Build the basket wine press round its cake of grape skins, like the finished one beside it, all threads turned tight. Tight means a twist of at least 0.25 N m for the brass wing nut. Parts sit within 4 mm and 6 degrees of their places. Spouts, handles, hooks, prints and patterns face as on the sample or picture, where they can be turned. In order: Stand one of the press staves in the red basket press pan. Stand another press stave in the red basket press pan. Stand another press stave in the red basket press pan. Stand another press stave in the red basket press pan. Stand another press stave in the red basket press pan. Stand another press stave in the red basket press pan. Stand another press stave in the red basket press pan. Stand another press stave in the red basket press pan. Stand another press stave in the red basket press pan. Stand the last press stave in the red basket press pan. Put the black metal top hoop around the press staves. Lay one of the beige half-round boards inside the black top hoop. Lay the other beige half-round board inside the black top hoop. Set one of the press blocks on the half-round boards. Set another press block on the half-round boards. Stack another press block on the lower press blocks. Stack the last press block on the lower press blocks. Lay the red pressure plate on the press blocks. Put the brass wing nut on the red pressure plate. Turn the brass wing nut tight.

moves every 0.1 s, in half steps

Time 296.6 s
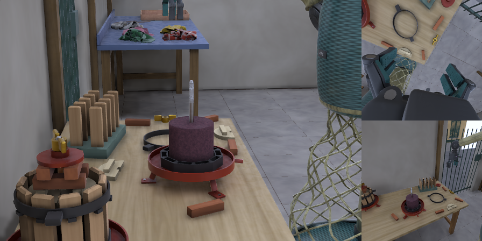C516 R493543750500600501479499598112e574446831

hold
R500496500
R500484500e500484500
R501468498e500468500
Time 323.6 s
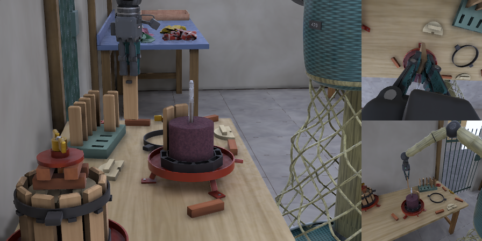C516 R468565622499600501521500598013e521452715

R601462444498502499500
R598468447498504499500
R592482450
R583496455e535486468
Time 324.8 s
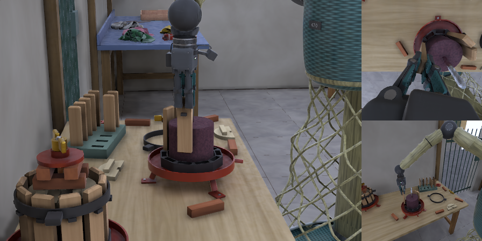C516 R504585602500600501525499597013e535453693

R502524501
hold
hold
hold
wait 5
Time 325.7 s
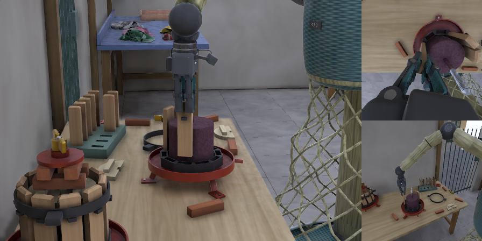C516 R504587603500600500525500597013e535455692

R498512506500502500500
R497526508
R498536506
R499536502
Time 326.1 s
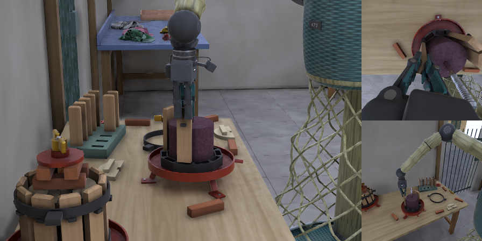C516 R503593604500600500526499597013e534457691

R500532500
R502530501
R500524500
R500516500
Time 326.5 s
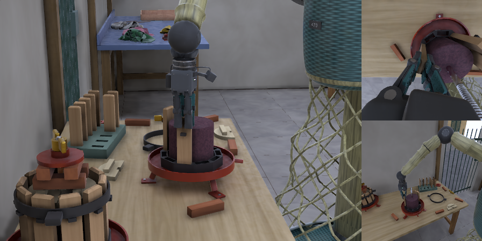C516 R503599604500600500526500597013e533461689

R500508500
hold
hold
R500500500
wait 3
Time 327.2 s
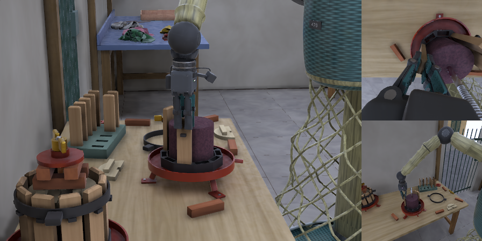C516 R503599604500600500526500597013e533462689

R500500500500500500513
hold
hold
hold
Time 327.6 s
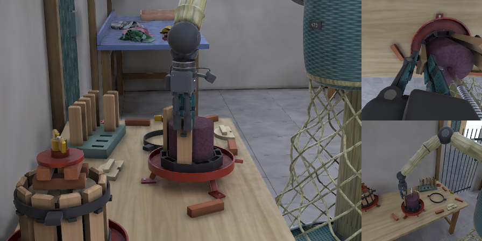C516 R503599604500600500526500597026e533462689

R500492500
R500474500
R499458502
R495452504
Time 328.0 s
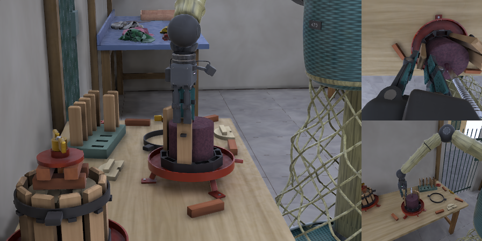C516 R503593604500600500526500597026e534458690

R480458511
R448470525
R419482539500498500503e460504543
R399494549e448518549
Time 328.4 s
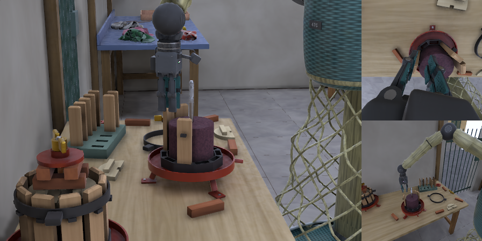C516 R490587610500600500525500597029e530456697

R392502553500496500500e447526548
R390506555500496500500e448532546
R391506558500496500503e451532546
R395506563500496500500e455532547
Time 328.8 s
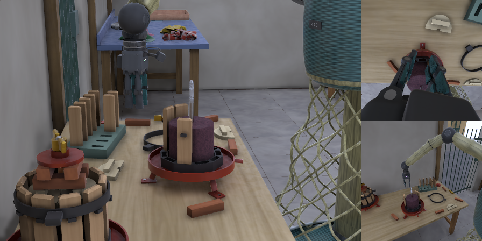C516 R467588622501600500522500598032e519463707

R397506567499496502500e457530548
R402508573500496503500e459528552
R406506578500496503504
R410506583500496500500
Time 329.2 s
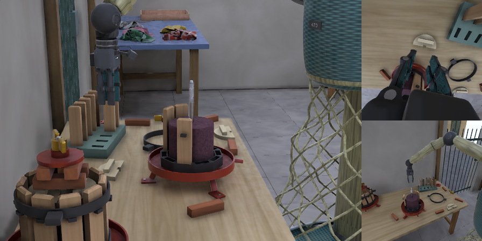C516 R445590638500600500519500598036e509469718

R415506589500496500500
R420506593502496501500e467520560
R425508596502496501500
R425510599499496502500
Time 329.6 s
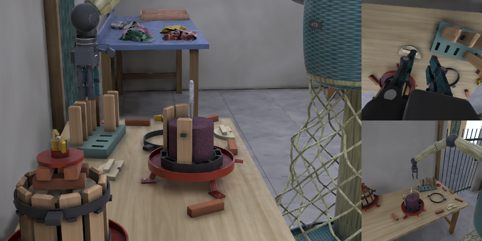C516 R428591659500600500516500599036e502474731

R431512598499496502500
R434516593
R446520577502498501500e480530542
R466526549
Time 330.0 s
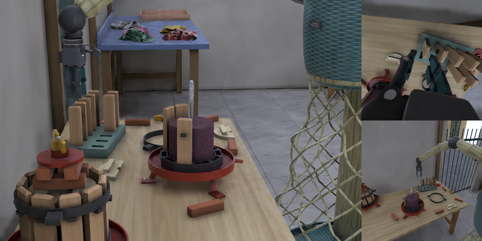C516 R414595677500600500514500599036e497479743

R480522528
hold
R499500502
hold
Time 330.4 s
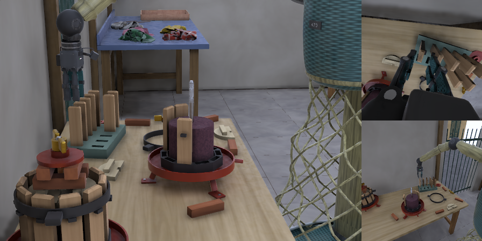C516 R413597679500600500514500599036e496482745

hold
hold
hold
hold
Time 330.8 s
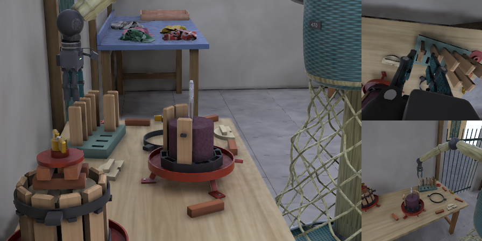C516 R413597679500600500514500599036e496482745

R503516495
R503536492
R502548494
R502548497
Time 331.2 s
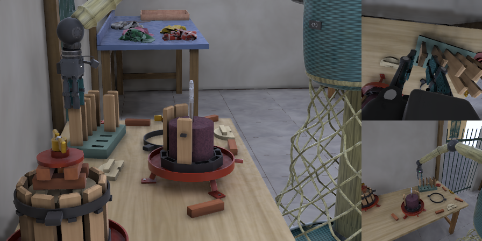C516 R413605678500600500514500599036e495486743

R503540500500498500500
R501526498
R501514498500500500500
hold
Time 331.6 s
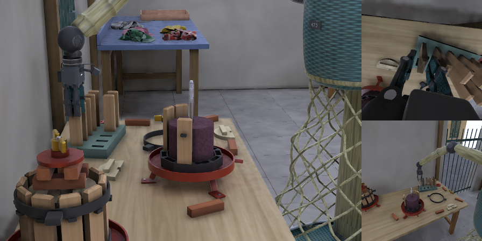C516 R413611678500600500513500599036e495490741

hold
R502498501500500500464
hold
hold
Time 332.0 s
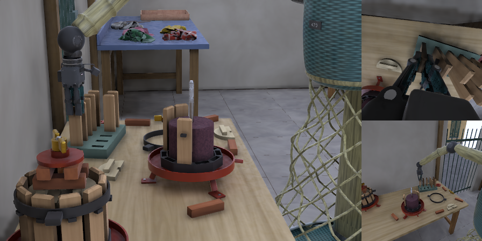C516 R413610678500600500513500599013e495490741

hold
hold
hold
R501480498
R501460498
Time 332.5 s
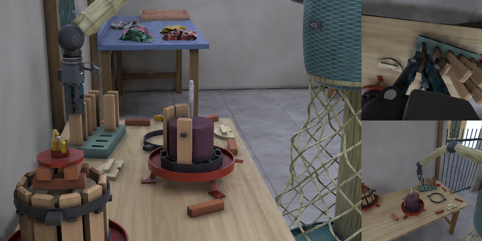C516 R413608678500600500513500599013e495489741

R504444501e504464515
R515444503
R541450507
R573458515500502500500
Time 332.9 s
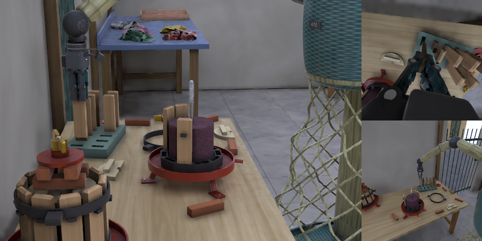C516 R419597679500600500513500599013e497478745

R603462521
R620464523501504498500e534402539
R626470522
R624474521500504497500
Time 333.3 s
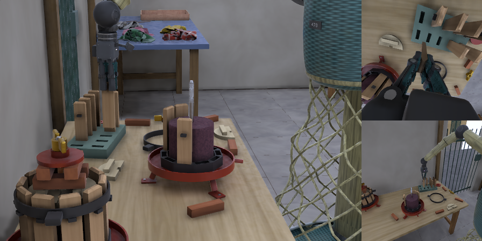C516 R444590685499600500516500599013e504456752

R622474510500504497500
R619474501502504497500e545430495
R612474486502504497500e543440484
R606476474501504498500e544446475
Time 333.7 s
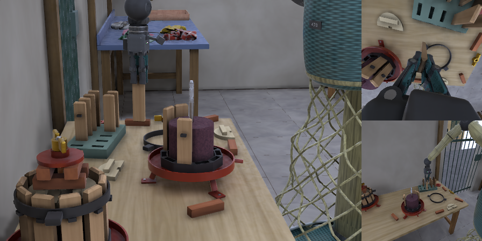C516 R469585684499600500519500598013e515440752

R600478458501504498500
R597478446501504498500
R594474429498504499500
R593474416498504499500e545472439
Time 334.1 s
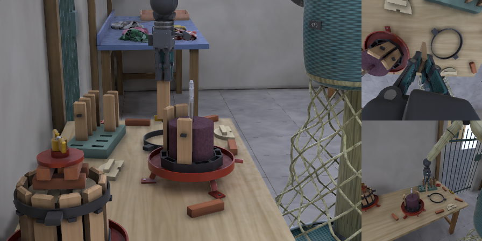C516 R490580672499600500522500598013e526430741

R587476407500504500500e543480432
R582482401500504500500e543488428
R577492405
R570504415498502499500
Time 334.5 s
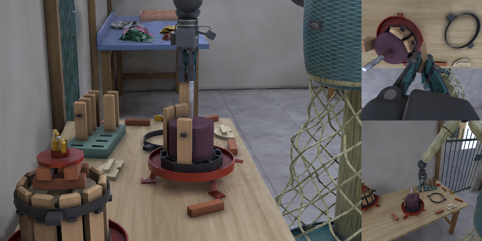C516 R508577652499600501524500597013e536427725

R554520433498502499500
R537536455
R519544477
R506542492498502499500e489526478
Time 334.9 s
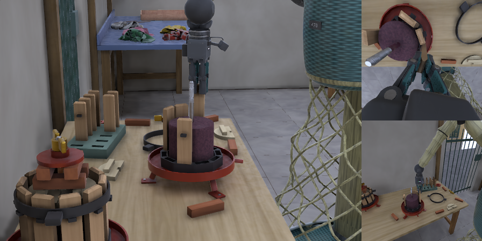C516 R515585643500600500525500597013e539431713

R501526498e487516491
R499506502500500500500e494506498
hold
hold
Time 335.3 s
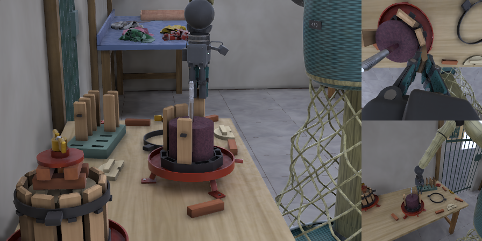C516 R514587643500600500526500597013e538433712

R500512497
R498528496
R498534496
R498532499
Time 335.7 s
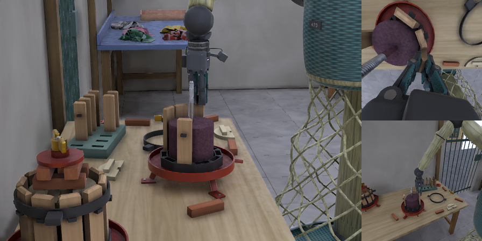C516 R514593642500600500526500597013e537436709

R502530501
R502528501
R500522500
R500516500
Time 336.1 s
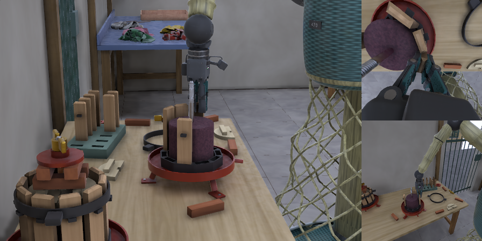C516 R514598642500600500526500597013e536440706

R500508500
hold
hold
R500502500502500501513
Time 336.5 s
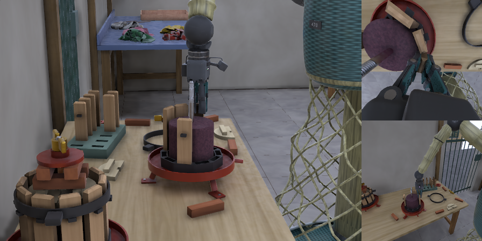C516 R514599642500600500526500597013e535440705

hold
hold
hold
R500488500e496494512
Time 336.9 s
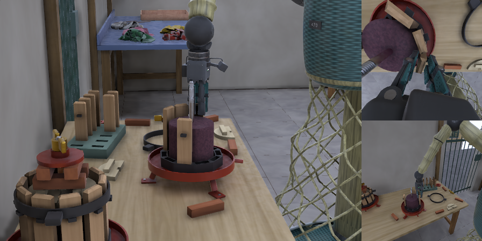C516 R514599642500600501526499597026e536440704

R500466500
R497452505
R491450509
R468460521500498500500
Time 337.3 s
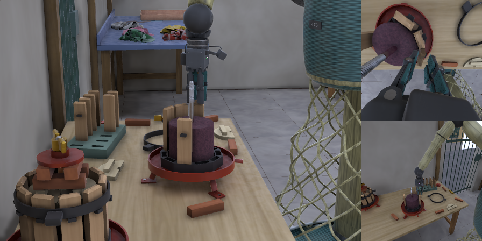C516 R513589644499600501526500597026e537435710

R435476540
R410490559498498499503e449508569
R396498569498496499500e439518577
R388502573500496500500e440524575
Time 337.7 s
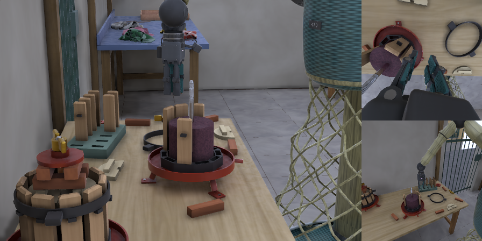C516 R492587656500600500523500597029e527436724

R389506574502496501500e445528571
R391508572502496501504e449532569
R391508572500496500500e452534569
R391508572500496500500e454538565
